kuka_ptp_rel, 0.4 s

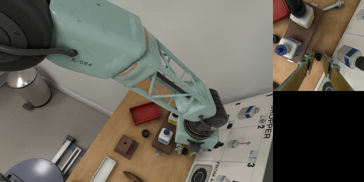R joints -37 63 79 0 38 110, 767 554 882, 0 0 -100, 96 29 0, 30. Torso joints 285. Camera 749 260 1689, -31 46 -83, 87 49 -4

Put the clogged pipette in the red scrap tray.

PTP_REL {A1 0.00, A2 -1.89, A3 0.38, A4 0.00, A5 1.51, A6 0.01}
